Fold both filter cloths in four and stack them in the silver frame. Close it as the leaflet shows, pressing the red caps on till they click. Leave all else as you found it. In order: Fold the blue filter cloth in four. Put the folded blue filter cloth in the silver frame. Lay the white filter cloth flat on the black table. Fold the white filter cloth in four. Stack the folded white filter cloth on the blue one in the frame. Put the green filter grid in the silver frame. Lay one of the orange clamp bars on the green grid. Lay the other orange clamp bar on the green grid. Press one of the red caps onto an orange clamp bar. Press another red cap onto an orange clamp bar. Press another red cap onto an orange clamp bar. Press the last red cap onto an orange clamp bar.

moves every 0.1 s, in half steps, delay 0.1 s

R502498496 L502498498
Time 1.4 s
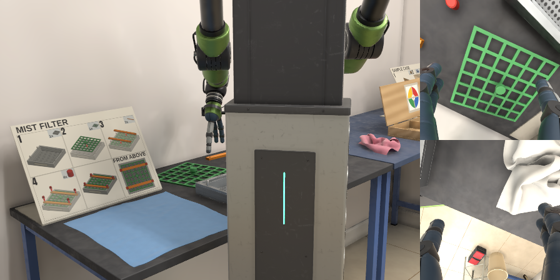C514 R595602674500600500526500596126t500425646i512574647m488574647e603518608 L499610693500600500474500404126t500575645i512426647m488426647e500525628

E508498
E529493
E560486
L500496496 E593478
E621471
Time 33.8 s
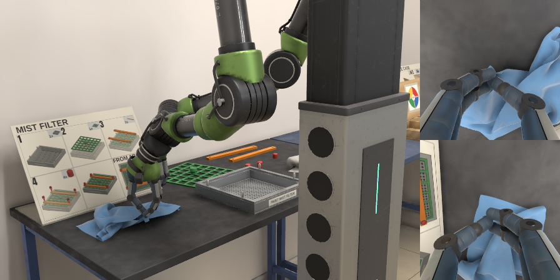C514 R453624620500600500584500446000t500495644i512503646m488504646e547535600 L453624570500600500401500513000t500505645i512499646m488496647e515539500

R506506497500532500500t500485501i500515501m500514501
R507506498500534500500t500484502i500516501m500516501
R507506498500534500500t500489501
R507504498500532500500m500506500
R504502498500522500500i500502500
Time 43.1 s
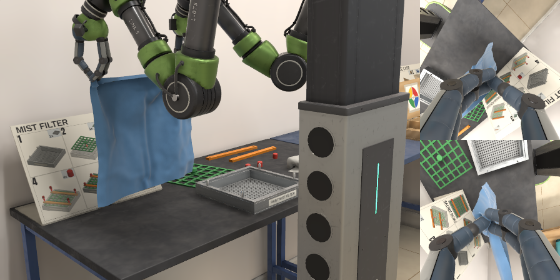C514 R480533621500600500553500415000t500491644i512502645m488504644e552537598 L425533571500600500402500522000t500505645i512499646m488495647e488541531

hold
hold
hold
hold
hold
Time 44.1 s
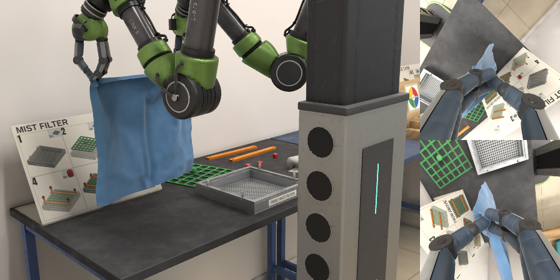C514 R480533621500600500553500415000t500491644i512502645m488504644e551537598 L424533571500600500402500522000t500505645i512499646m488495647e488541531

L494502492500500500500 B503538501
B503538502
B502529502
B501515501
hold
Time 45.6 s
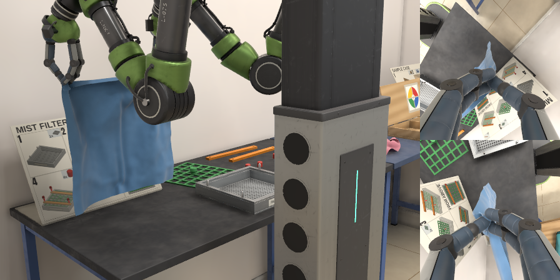C514 R465533609500600500554500416000t500491644i512502645m488504644e537537587 L410533559500600500402500521000t500505645i512499646m488495647e474541519

hold
hold
hold
hold
hold
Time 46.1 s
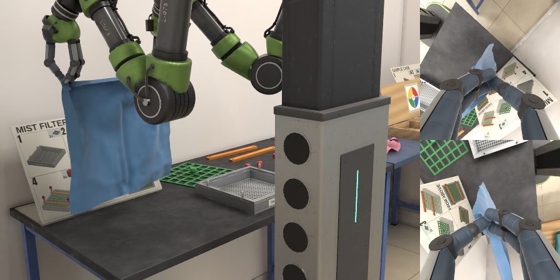C514 R465533609500600500554500416000t500491644i512502645m488504644e537537587 L410533559500600500402500521000t500505645i512499646m488495647e474541519

R494500530500498500500 L494500530500502500500
R481504559500496500500 L481502559500504500500
R472506583500494500500 L470504582500506500500
R468506590500492500500 L466506586500508500500
R467504590501492501500 L467506587500508500500
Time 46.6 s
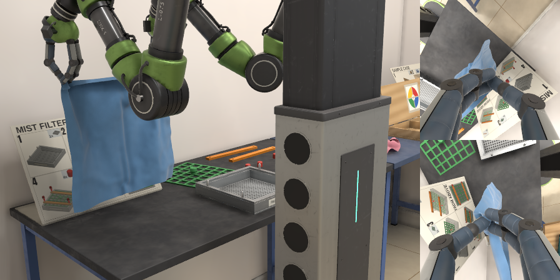C514 R461534619500600500556500417000t500491644i512502645m488504644e535536590 L407534569500600500403501524000t500505645i512499646m488495647e470539524

R470504584501494501500 L469506583501508501500
R473508579501494501500 L473508579501506501500
R477514571501494501500 L477514569501508501500
R485526554501494501500 L483526553501508501500
R491540536 L490540534501508501500
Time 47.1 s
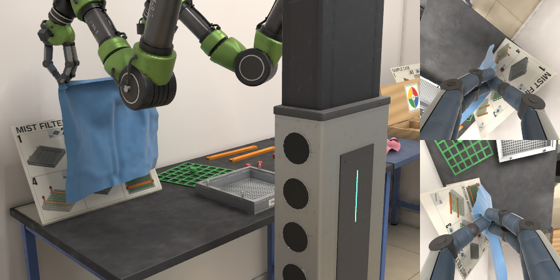C514 R454536637500600500560500420000t500491644i512501645m488504644e530533598 L400536587500600500404501530000t500505645i512499646m488495647e463536533

R499554516 L498554514501510501500
R506562500 L506562497501510501500
R515568487 L514568485501510501500
R521568478 L521570478500510500500
R532570469 L530570468500508500500
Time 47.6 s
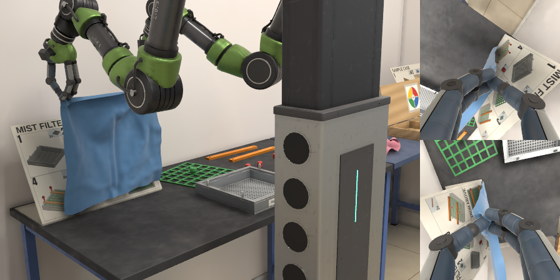C514 R455549639500600500561500421000t500491644i512501645m488504644e535535597 L400550589500600500407500536000t500505645i512499646m488495647e467537530

R540572461 L538570459500506500500
R548572452 L547570450501506501500
R552572445 L553572443501506501500
R558572442 L556572440500506500500
R559572440 L557572439500506500500
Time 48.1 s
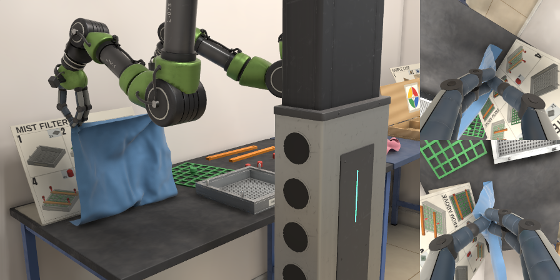C514 R464566630500600500561500421000t500491644i512501645m488504644e549540590 L409566579500600500409500541000t500505645i512499646m488495647e480542516

R558572442 L558572442500508500500
R555574442 L558572442
R555576442 L555574442500506500500
R555576442 L555576442
R556576443 L555576442
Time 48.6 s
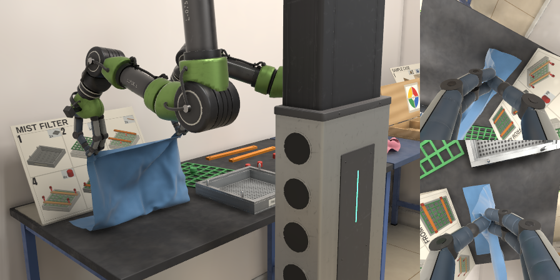C514 R476583616500600501561501421000t500491644i512501645m488504644e568542584 L421582566500600500411500546000t500505645i512499646m488495647e496541500

R555576444 L553578443
R555578444 L553578443
R552578445 L552578445
R552578445 L552578445
R552578445 L552578445
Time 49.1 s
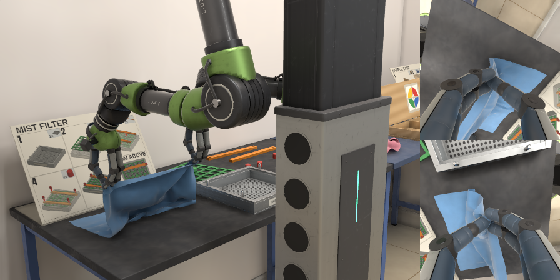C514 R487600604500600501561501421000t500491644i512501645m488504644e583541582 L432600553500600500411500546000t500505645i512499646m488495647e510537488

R553578446 L552576445
R552576447 L552574445
R551570449 L551570446500494500500
R547564450 L548564449500488500500
R545558452 L545558452500484500500
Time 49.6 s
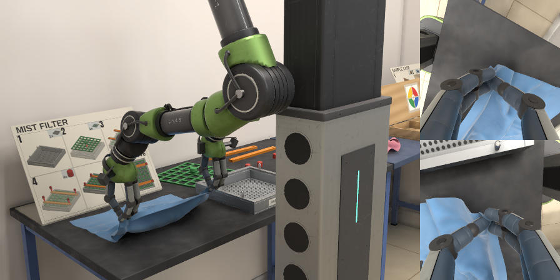C514 R499617592500600501561501421000t500491644i512501645m488504644e592539586 L444617541500600500410500544000t500505645i512499646m488495647e520532481

R544554453 L544554453499482501500
R544552453 L544554453499482501500
R541550456 L541548456500482500500
R529534472 L527534468500486500500
R515516487
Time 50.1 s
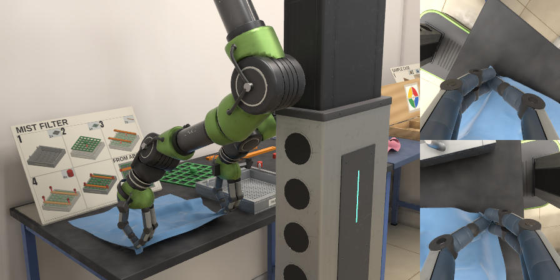C514 R507628582500600501561501421000t500491644i512501645m488504644e594538592 L453628532500600500406500533000t500505645i512499646m488495647e524528475

hold
L500500500
hold
hold
R500500500i500485492 Lt500477486i500516491m500519490
Rt500512493i500493495m500494496 Lt500485491i500508494m500511493
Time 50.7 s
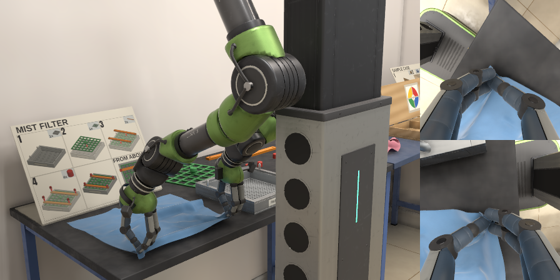C514 R509630580500600500561500421000t500491644i512501645m488504644e594538593 L454630530500600500405500530000t500505645i512499646m488495647e524528475

Rt500499499i500507499m500506500 Lt500502498i500493499m500496498
Rt500489502i500514501m500515502 Lt500515501i500488500m500487500
Rt500487503i500518502m500517503 Lt500518501i500484501m500485500
Rt500488503i500515502 Lt500516502i500484502m500487501
Rt500495501i500508501m500506501 Lt500506500i500490501m500494500
Rt500499500i500502500 Lt500501500i500496500
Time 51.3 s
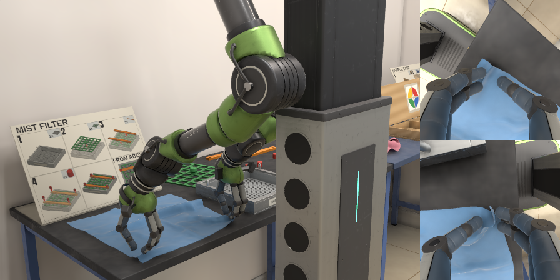C514 R509630581500600500561500421021t500480646i512518646m488519646e594538593 L454630530500600500405500530021t500520645i512484646m488481646e524528475

R500494500 L500494500
R500472500 L500472500
R499446501t500496500i500504500m500504500 L499446501t500505500i500495500m500495500
R489428512t500490500i500510500m500510500 L491428513500502500500t500510500i500490500m500490500
R475424526500498500500i500509500m500509500 L475424529500506500500t500509500
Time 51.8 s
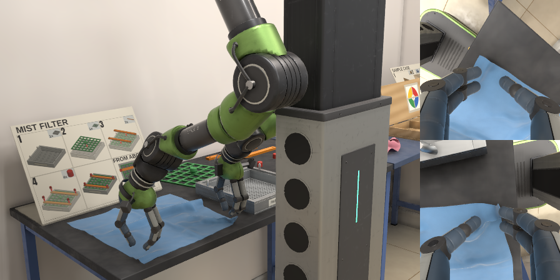C514 R509626581500600500561500421025t500478646i512521646m488521647e595538593 L454626530500600500405500530026t500522645i512479646m488479646e525527473

R453434550500496500500 L452434551500510500500
R433446571500492500500 L433446571500514500500
R419456586500492500500 L421456585500516500500
R415458590500492500500 L417460589500516500500
R415458590500492500500 L415458590500516500500
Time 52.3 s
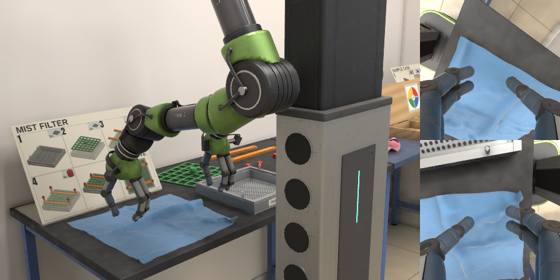C514 R498612592500600500564500423043t500469646i512530647m488530647e594539586 L443612541500600500407500537044t500531645i512470646m488470646e520531478

R422458583503492500500 L421458585500516500500
R448468558 L448468558
L477482528
R496494507
hold
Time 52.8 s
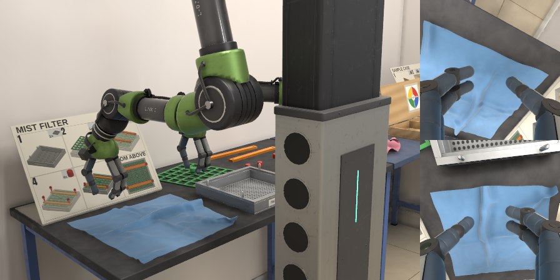C514 R484605608501600500567500426044t500469646i512530647m488530647e581541582 L429605557500600499411500546044t500531645i512470646m488470646e507538490

hold
hold
hold
R499500499 L497500500
R499500499 L497502500
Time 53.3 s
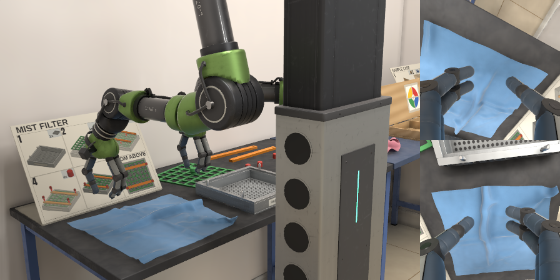C514 R484604608500600500567500426044t500469646i512530647m488530647e581541582 L429604557500600500411500546044t500531645i512470646m488470646e507538490

R499500499
hold
L501498499
hold
hold
R501526496 L504526501500502500500
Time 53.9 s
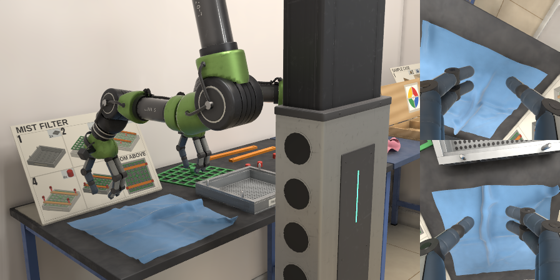C514 R483604608500600500567500426044t500469646i512530647m488530647e580541582 L429604557500600500411500546044t500531645i512470646m488470646e507538491

R500572489500502500500 L507572504
R500608486 L510608507500504500500
R500618486499502501500 L509616505
R500606492499502501500 L507606504
R500594494 L504592501
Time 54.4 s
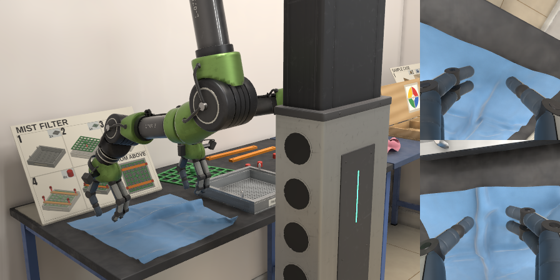C514 R483623606500600500567500425044t500469646i512530647m488530647e577542583 L430623558500600499412500547044t500531645i512470646m488470646e504539492

R501570499 L503570500
R501542499 L503542500
R501520499 L501522499
R501510499 L501510499
R504510498 L503510497
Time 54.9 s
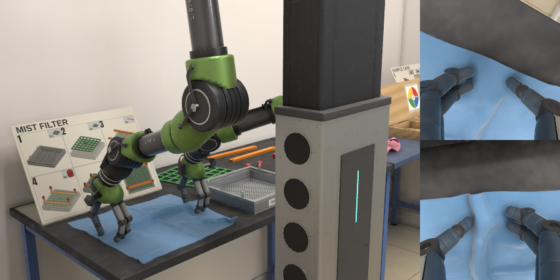C514 R483634605500600500566500425043t500469645i512530646m488530647e572542583 L430634559500600500412500547044t500531645i512470646m488470646e501540496

L503508497i500500501m500500501
R503506500t500505500i500496500m500496500 L501506499t500496501i500504501m500504501
hold
Lt500495500i500504500m500504500
Rt500505500i500496500m500496500 Lt500494500i500505500m500505500
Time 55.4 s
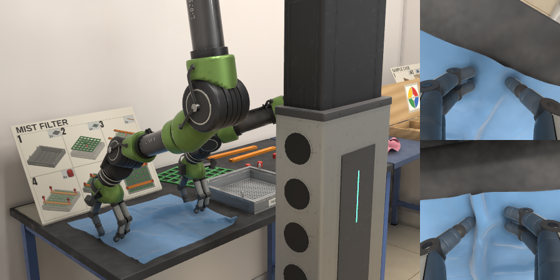C514 R483634605499600500566500425038t500472645i512527646m488527646e572542583 L430634559500600500412500547039t500529646i512473647m488473647e500540496

Rt500505500m500496500 Li500505500m500505500
R504508498i500496500 L503506497t500495500
Rt500504501i500497501m500496501 Lt500495500i500504500m500504500
R504506498t500504501i500497501m500496501 Lt500495500i500504500m500504500
Rt500504500i500497500 Lt500495500i500504500m500504500
